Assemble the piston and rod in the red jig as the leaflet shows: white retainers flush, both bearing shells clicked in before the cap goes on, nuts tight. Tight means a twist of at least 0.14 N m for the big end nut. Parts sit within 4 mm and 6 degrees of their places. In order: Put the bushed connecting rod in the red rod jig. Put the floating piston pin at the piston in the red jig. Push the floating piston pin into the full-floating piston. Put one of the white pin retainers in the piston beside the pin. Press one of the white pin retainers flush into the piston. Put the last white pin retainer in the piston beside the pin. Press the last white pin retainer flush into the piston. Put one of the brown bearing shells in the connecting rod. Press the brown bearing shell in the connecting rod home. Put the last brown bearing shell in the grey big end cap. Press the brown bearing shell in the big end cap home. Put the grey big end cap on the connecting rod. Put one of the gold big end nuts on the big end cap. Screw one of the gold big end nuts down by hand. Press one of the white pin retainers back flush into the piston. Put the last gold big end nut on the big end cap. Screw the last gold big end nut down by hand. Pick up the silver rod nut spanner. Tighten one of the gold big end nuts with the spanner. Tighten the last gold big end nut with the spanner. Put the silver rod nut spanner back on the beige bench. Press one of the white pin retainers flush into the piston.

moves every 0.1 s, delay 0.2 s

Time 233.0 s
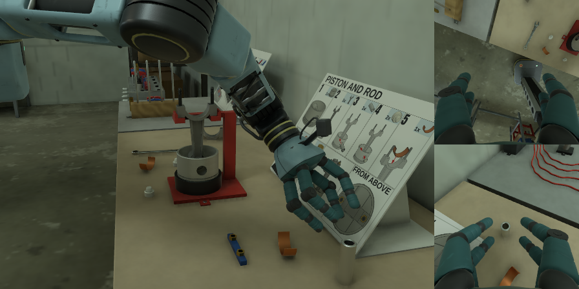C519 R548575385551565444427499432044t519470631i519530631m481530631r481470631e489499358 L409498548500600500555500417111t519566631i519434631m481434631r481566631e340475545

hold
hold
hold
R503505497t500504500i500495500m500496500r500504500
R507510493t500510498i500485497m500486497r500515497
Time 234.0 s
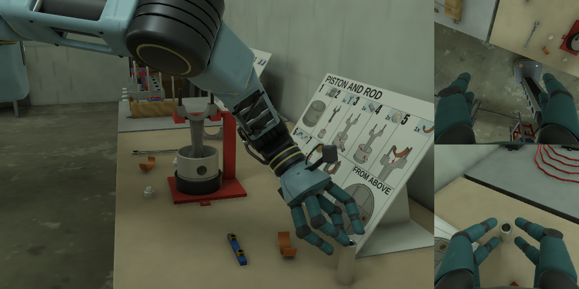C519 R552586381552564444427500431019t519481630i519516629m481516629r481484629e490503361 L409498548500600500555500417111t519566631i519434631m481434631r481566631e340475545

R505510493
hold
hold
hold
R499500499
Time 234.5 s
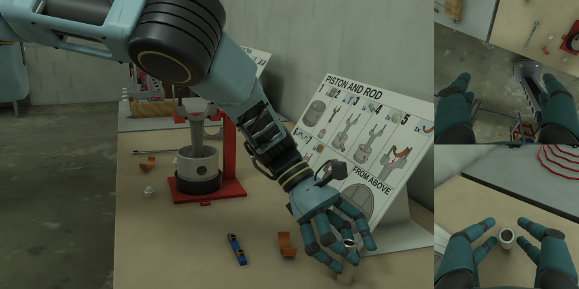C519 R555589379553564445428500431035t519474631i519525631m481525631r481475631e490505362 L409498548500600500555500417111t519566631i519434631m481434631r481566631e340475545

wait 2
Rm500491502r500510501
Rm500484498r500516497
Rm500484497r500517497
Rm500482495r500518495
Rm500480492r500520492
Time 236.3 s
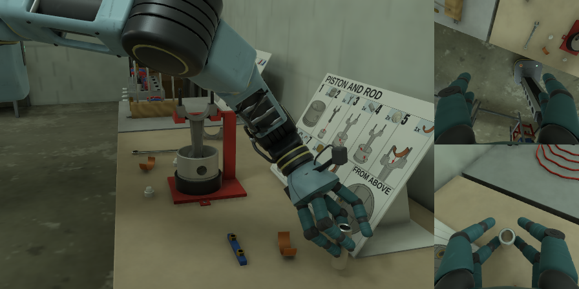C519 R552582381549570448426501432035t519474631i519525631m481518632r481484631e489502358 L409498548500600500555500417111t519566631i519434631m481434631r481566631e340475545

R452478547531513523500
R450482548533513523500
R449485549535514523500
R447489549537514522500
R446493550538514521500
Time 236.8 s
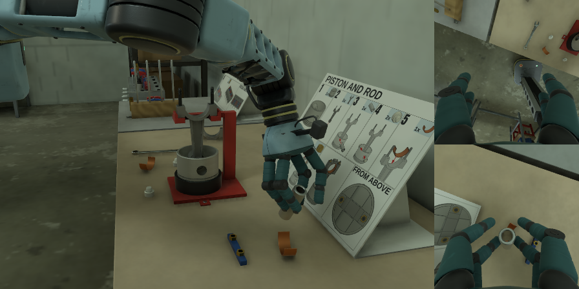C519 R532574400516596478415501447035t519474631i519525631m481518632r481484631e485497350 L409498548500600500555500417111t519566631i519434631m481434631r481566631e340475545

R445497551539514520500
R444501552541514519500
R443504552542515517500
R444506551542515516500
R451506544537513513500
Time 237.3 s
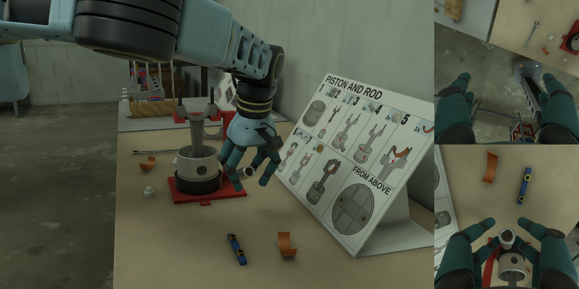C519 R510574421491596527407501463035t519474631i519525631m481518632r481484631e480499342 L409498548500600500555500417111t519566631i519434631m481434631r481566631e340475545

R460504536530511510500
R474502523520507506500
hold
hold
hold
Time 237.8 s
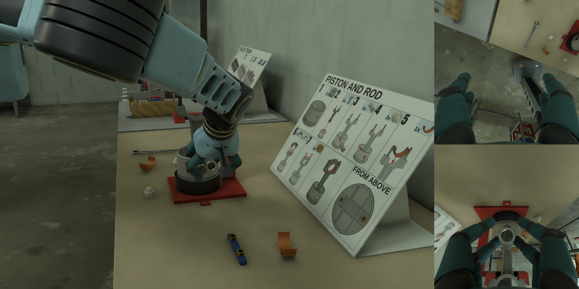C519 R496575435485578561403500476035t519474631i519525631m481518632r481484631e476501338 L409498548500600500555500417111t519566631i519434631m481434631r481566631e340475545

hold
hold
hold
R499504500
R499509501501500500500
R499516502
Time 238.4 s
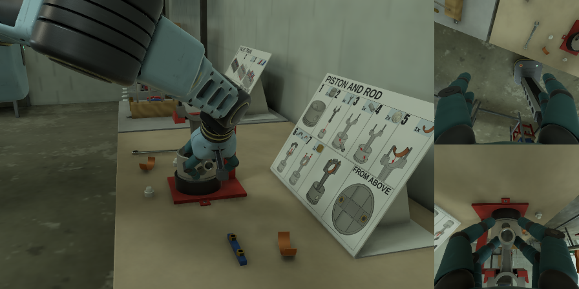C519 R496575436485577562403500476035t519474631i519525631m481518632r481484631e476501337 L409498548500600500555500417111t519566631i519434631m481434631r481566631e340475545

R499521503e509503510
R500524503
R500525504
R499522505
R498518506
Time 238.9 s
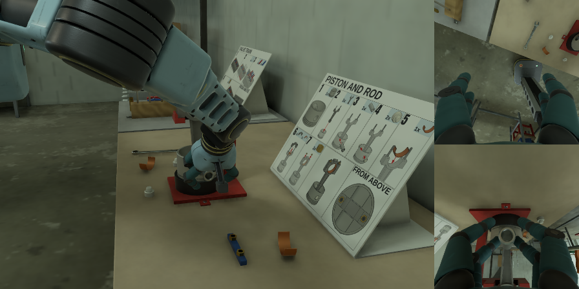C519 R496583437485576563403500476035t519474631i519525631m481518632r481484631e479503341 L409498548500600500555500417111t519566631i519434631m481434631r481566631e340475545

R498511506
R498505506
hold
hold
hold
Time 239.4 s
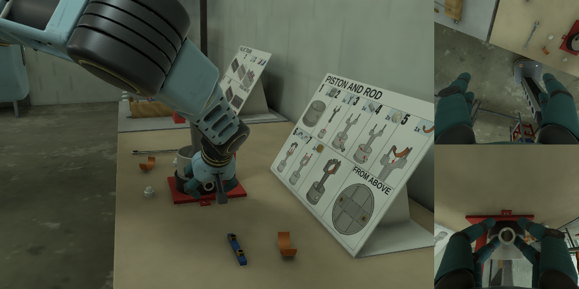C519 R495588439485576563403500476035t519474631i519525631m481518632r481484631e481505344 L409498548500600500555500417111t519566631i519434631m481434631r481566631e340475545

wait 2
R499499501
R499499502
R498499504
R498499506
R497499507
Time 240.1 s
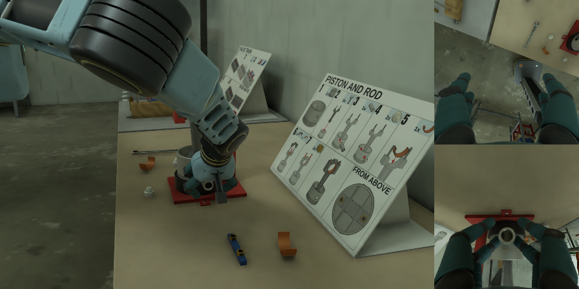C519 R495588440485576563403500476035t519474631i519525631m481518632r481484631e481505345 L409498548500600500555500417111t519566631i519434631m481434631r481566631e340475545

R497499507
R497499507
R497499507
R497499507
R497499507
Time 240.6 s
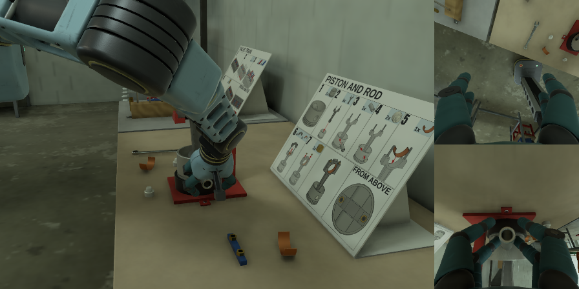C519 R495588442485576563403500476035t519474631i519525631m481518632r481484631e482505346 L409498548500600500555500417111t519566631i519434631m481434631r481566631e340475545

R497499507
R497499508
R497499508
R497499507
R498499506
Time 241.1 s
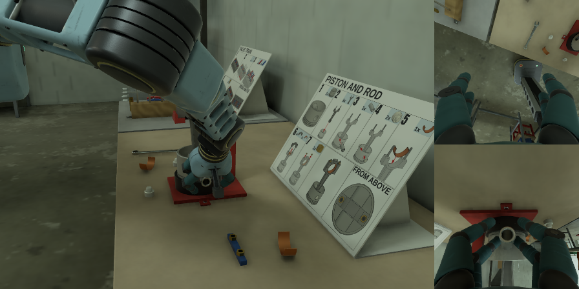C519 R494588445485576563403500476035t519474631i519525631m481517632r481484631e484506348 L409498548500600500555500417111t519566631i519434631m481434631r481566631e340475545

hold
R498500503
hold
hold
hold
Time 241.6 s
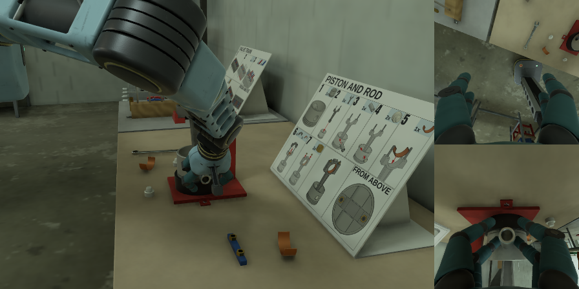C519 R493588448485576563403500476035t519474631i519525631m481517632r481484631e484506350 L409498548500600500555500417111t519566631i519434631m481434631r481566631e340475545

Rm500485494r500514494
Rm500495498r500505498
Rt500499500i500501500m500501500r500499500
Rt500496500i500504500m500504500r500497500
Rt500499500i500501500
hold
Rt500502500
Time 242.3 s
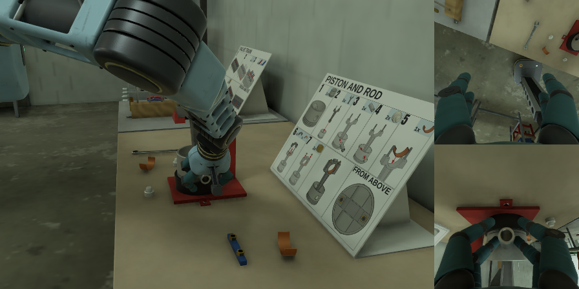C519 R493588448485576563403500476037t519473631i519526631m481519632r481481631e485506350 L409498548500600500555500417111t519566631i519434631m481434631r481566631e340475545

hold
R500499498
R501499495m500505500r500494500
R502499490
R503500482
R505500476
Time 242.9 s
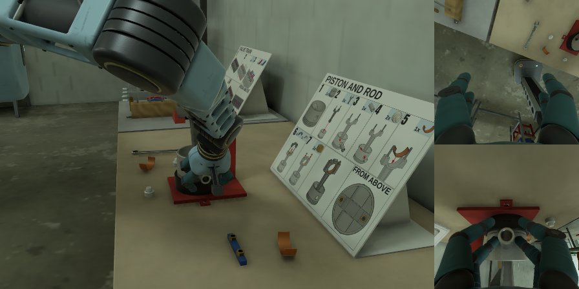C519 R493588447485576563403500476037t519474631i519527631m481523632r481478631e484506350 L409498548500600500555500417111t519566631i519434631m481434631r481566631e340475545

R506500472
R508499473501500500500
R513500481502500500500
R518500490503500501500
R518500497
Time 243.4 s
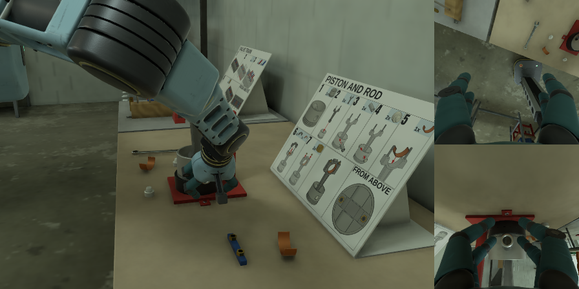C519 R497588438485576563403500477037t519474631i519527631m481526632r481474631e480505343 L409498548500600500555500417111t519566631i519434631m481434631r481566631e340475545

R516500501
R510499502501500500500
hold
hold
hold
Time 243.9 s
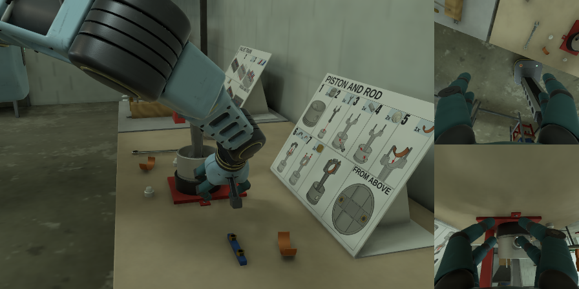C519 R502588438484574565403500476037t519474631i519527631m481526632r481474631e481506344 L409498548500600500555500417111t519566631i519434631m481434631r481566631e340475545

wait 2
R499500500
R499500501
R498500503
R498500505
R497500507
R497499507
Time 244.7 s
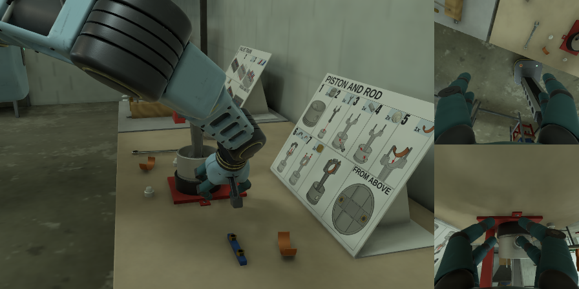C519 R502588439484574565403500476037t519474631i519527631m481526632r481474631e481506345 L409498548500600500555500417111t519566631i519434631m481434631r481566631e340475545

R497499507
R497499508
R497499508
R498500508
R498500508
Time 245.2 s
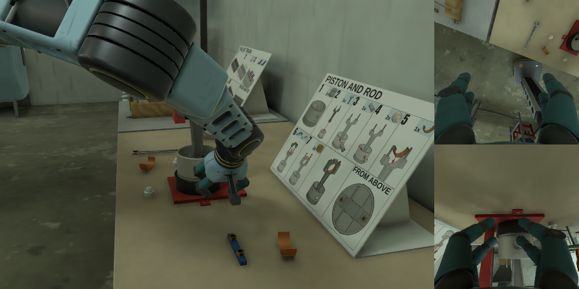C519 R501588441484574565403500476037t519474631i519527631m481526631r481474631e482507346 L409498548500600500555500417111t519566631i519434631m481434631r481566631e340475545

R498500508m500500499
R497499508
R497499508m500501500
R497499508
R497500508
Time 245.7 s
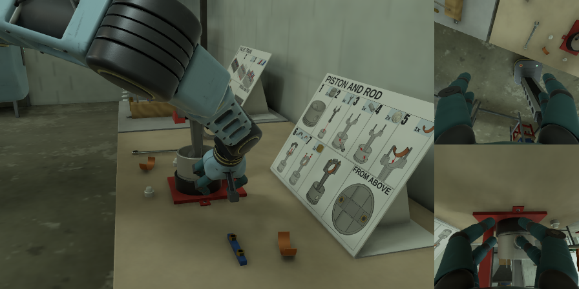C519 R501588445484574565403500476037t519474631i519527631m481525630r481474631e483507349 L409498548500600500555500417111t519566631i519434631m481434631r481566631e340475545

R497500508
R497500507
R497500507m500502501
R498500507
R498500508
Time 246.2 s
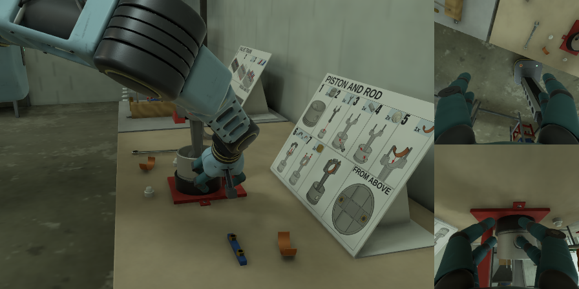C519 R500588448484574565403500476037t519474631i519527631m481525631r481474631e485507351 L409498548500600500555500417111t519566631i519434631m481434631r481566631e340475545

R498500507
R497500506
R498500504
hold
Rm500502501
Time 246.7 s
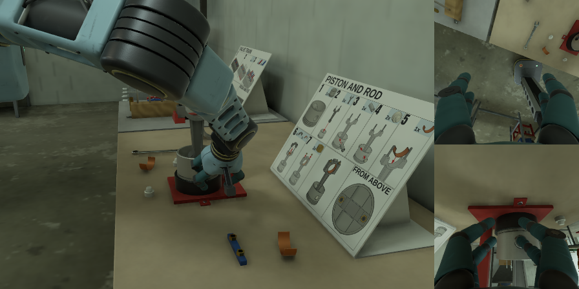C519 R499588450484574565403500476037t519474631i519527631m481526631r481474631e486508353 L409498548500600500555500417111t519566631i519434631m481434631r481566631e340475545

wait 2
R500498496t500499500m500504500r500499500
R500496490
R501489482
R499479475m500500499
R490460472m500498500
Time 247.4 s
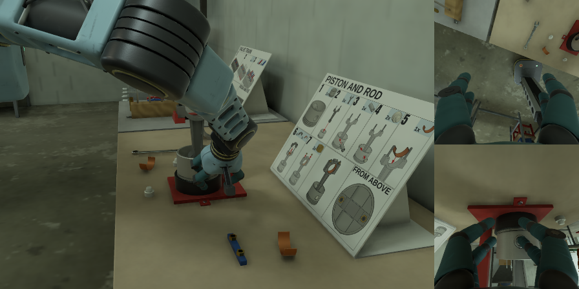C519 R499588450484574565403500476037t519473631i519527631m481528631r481474631e485508352 L409498548500600500555500417111t519566631i519434631m481434631r481566631e340475545

R480443474
R472430476
R468424478
R466422478
R466423479i500501500
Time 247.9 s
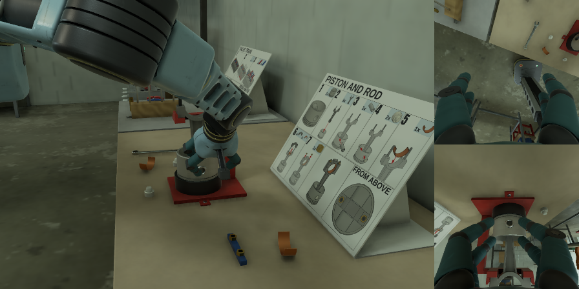C519 R496573440485574565403501477038t519473631i519527631m481527631r481473631e477501339 L409498548500600500555500417111t519566631i519434631m481434631r481566631e340475545

R470433481
R476446485
R484466490
R491482495
hold
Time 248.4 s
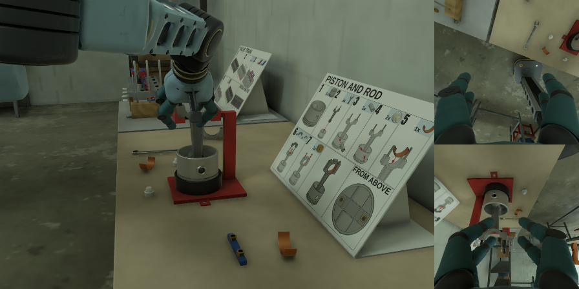C519 R484544432485574565403501477038t519473631i519527631m481527631r481473631e461497325 L409498548500600500556500417111t519566631i519434631m481434631r481566631e340475545

R498497499
hold
hold
B500501500
B498508500
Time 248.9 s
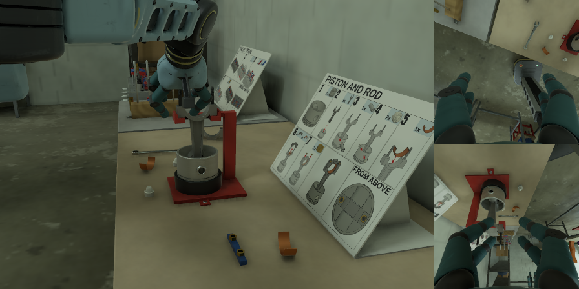C519 R482541431484574565403500476038t519473631i519527631m481527631r481473631e461497325 L409498548500600500555500417111t519566631i519434631m481434631r481566631e340475545

B496522500
B493538499
B490549499
B489554499
B489554499
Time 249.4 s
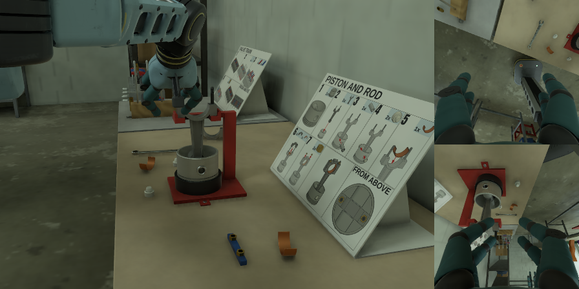C519 R473541440484574565403500477038t519473631i519527631m481527631r481473631e451497335 L400498557499600500555500417111t519566631i519434631m481434631r481566631e330476555

B491548498
B493536499
B496520500
hold
hold
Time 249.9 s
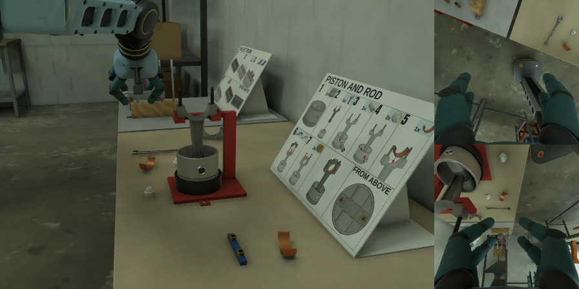C519 R457540457485575565403500477038t519473631i519527631m481527631r481473631e436497349 L384498574500600499555500417111t519566631i519434631m481434631r481566631e317475569

hold
hold
hold
hold
hold
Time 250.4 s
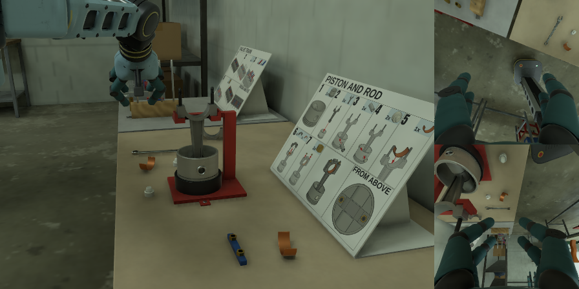C519 R457541456484574565403500477038t519473631i519527631m481527631r481473631e435497350 L385498572500600500555500417111t519566631i519434631m481434631r481566631e315475570

hold
hold
R499499500
R497496504503499500500
R495489510507497500500
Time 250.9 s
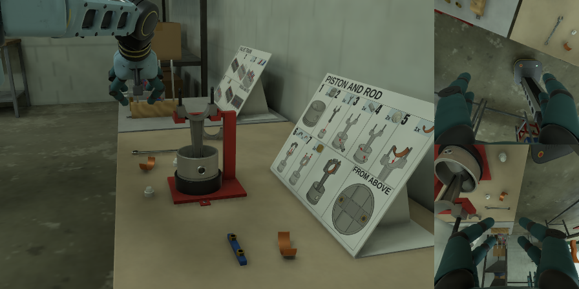C519 R457541456485574565403500477038t519473631i519527631m481527631r481473631e435497350 L385498573500600500555500417111t519566631i519434631m481434631r481566631e315475570

R493481517513495500500
R492471525519493500500
R492460532526492500500
R494448537532493499500
R499437539537496497500
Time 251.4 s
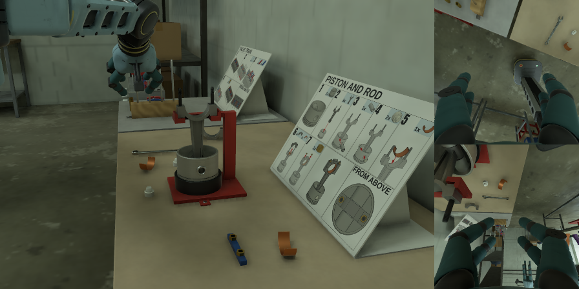C519 R455535462481565574404503472038t519473631i519527631m481527631r481473631e436497350 L384498573500600500555500417111t519566631i519434631m481434631r481566631e315475570

R507428539540501496500
R518423536541508495500
R531422531540515494500
R545427524536523494500
R558438516529531495500
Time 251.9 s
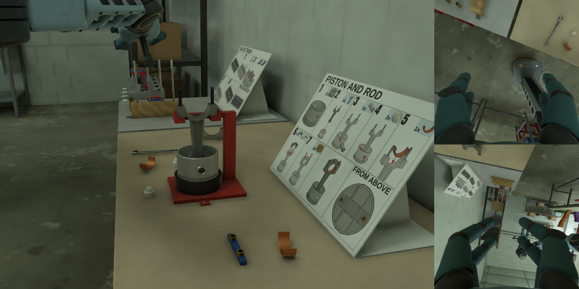C519 R457509477481524595405520475038t519473631i519527631m481527631r481473631e440496353 L384498573500600500555500417111t519566631i519434631m481434631r481566631e315475570

R568454508518538498500
R573474499506541501500
R569494490493541505500
R559515482480537510500
R541535477468530514500e507499506 Le501500501
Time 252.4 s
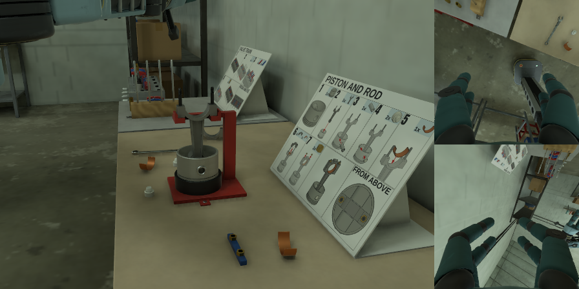C519 R484488483527496596407526528039t519473631i519528631m481527631r481473631e445495357 L385498573500600500555500417111t519566631i519434631m481434631r481566631e315475570

R518552474460519518500
R493560473455506520500
R470559473454494521500
R451552472455483521500
R439542472459475521500
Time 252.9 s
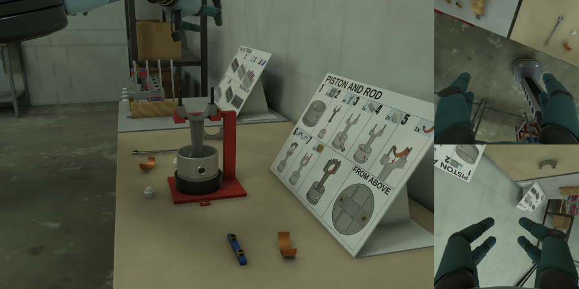C519 R494504475548540578412525541039t519473631i519528631m481527631r481473631e447495359 L385498573500600500555500417111t519566631i519434631m481434631r481566631e315476570

R435531471465470520500e507501507 Le501499500
R436521472471469519500
R442513474478470517500
R452506478483473514500
R464502482488479510500
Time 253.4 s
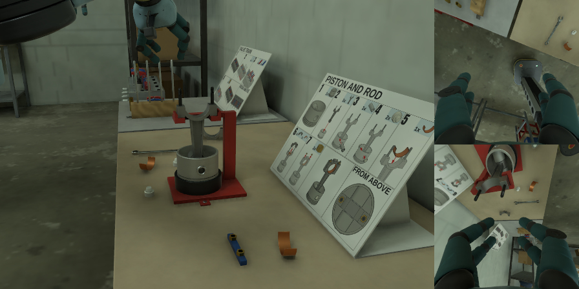C519 R471519464511581557401513501039t519473631i519528631m481527631r481473631e448494360 L384498573500600500555500417111t519566631i519434631m481434631r481566631e315476570

R476500488493486507500
R487500493496492504500
hold
R497500498
hold
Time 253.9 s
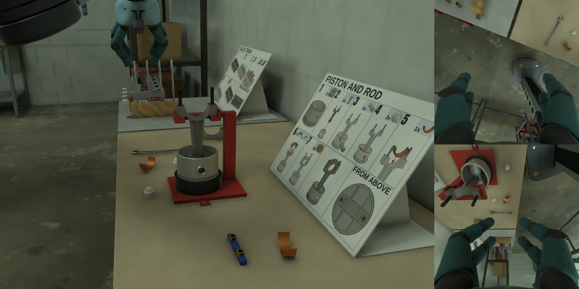C519 R459521458490588546403500477039t519473631i519528631m481527631r481473631e449494361 L384498573500600500555500417111t519566631i519434631m481434631r481566631e315476570

hold
hold
B500496500
B499486500
B499474500
B498462500
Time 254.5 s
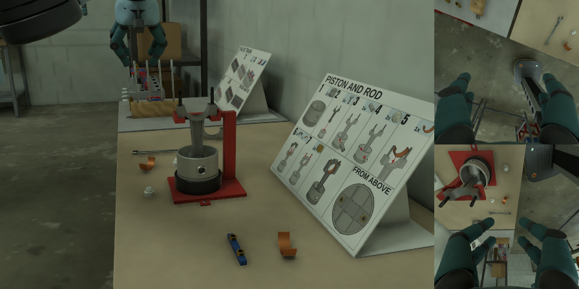C519 R459520458489588545403500476039t519473631i519528631m481527631r481473631e450494361 L385498573500600500555500417111t519566631i519434631m481434631r481566631e316476570

B498451500
B497443500
B497438500
B497436500
B497437500
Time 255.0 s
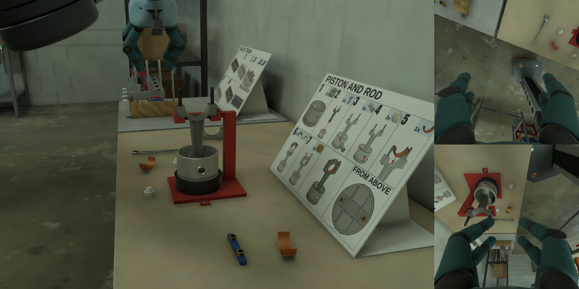C519 R472521437489588546403500477039t519473631i519528631m481527631r481473631e460494343 L397498552500600500555500416111t519566631i519434631m481434631r481566631e326475552

B497441500
B497447500
B498455500
B498465500
B499478500
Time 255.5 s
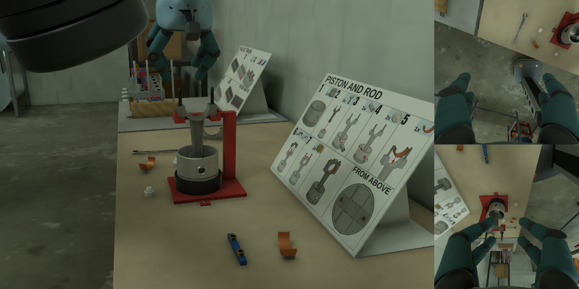C519 R489521408489588546403500476039t519473631i519528631m481527631r481473631e478494312 L414498523500600500555500417111t519566631i519434631m481434631r481566631e344476521

B499490500
hold
hold
hold
hold
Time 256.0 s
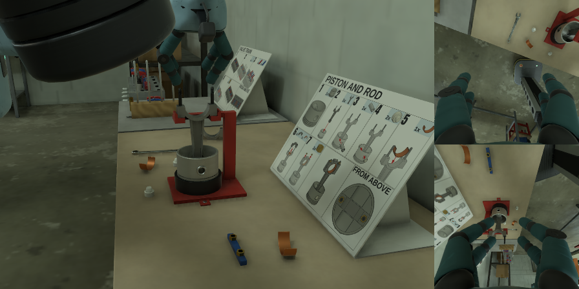C519 R491520404489588545403500476039t519473631i519528631m481527631r481473631e482494307 L416498519500600500555500417111t519566631i519434631m481434631r481566631e347476516

R501500497
hold
hold
hold
hold
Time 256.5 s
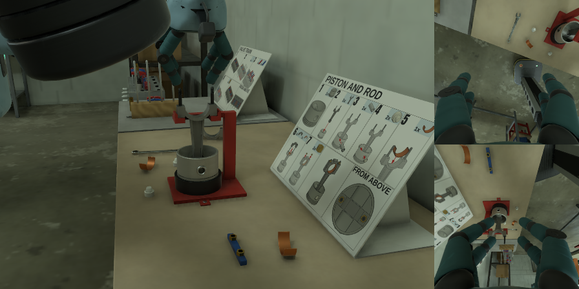C519 R491521403489588546403500476039t519473631i519528631m481527631r481473631e481494307 L416498518500600500555500417111t519566631i519434631m481434631r481566631e347476516

hold
hold
R495508507
R489519516
R481534530
R475545541
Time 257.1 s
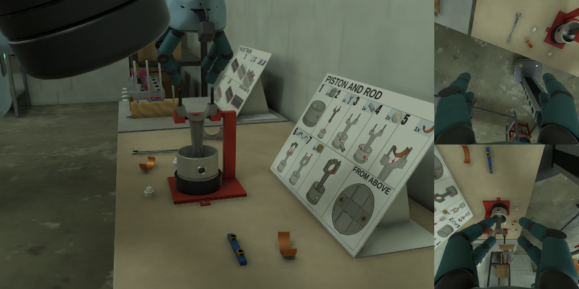C519 R491521404489588546403500477039t519473631i519528631m481527631r481473631e482494307 L416498518500600500555500417111t519566631i519434631m481434631r481566631e347476516

R471553548
R469556551
R468558552
R467558552e524528556
R467558552e520529558
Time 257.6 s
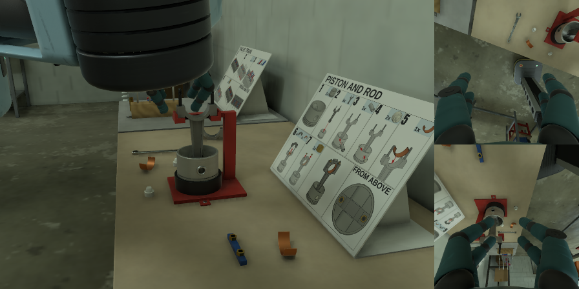C519 R482540421489589545403499476039t519473631i519528631m481527631r481473631e492502322 L416498519500600500555500417111t519566631i519434631m481434631r481566631e347476516

R467558552e515530561
R467559552
R467559552
R468559551
R470557547
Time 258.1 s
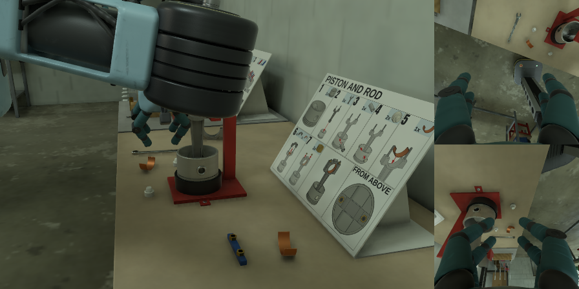C519 R471560439488589545403499476039t519473631i519528631m481527631r481473631e498511341 L416498519500600500555500417111t519566631i519434631m481434631r481566631e347476516

R476554537
R483549525
R490540513
R496530505
R498518500
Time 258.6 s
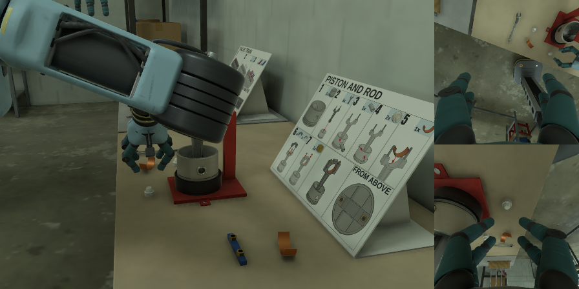C519 R460582456488589545403499476039t519473631i519528631m481527631r481473631e495524361 L416498519500600500555500417111t519566631i519434631m481434631r481566631e347476516

R500509499
hold
hold
hold
hold
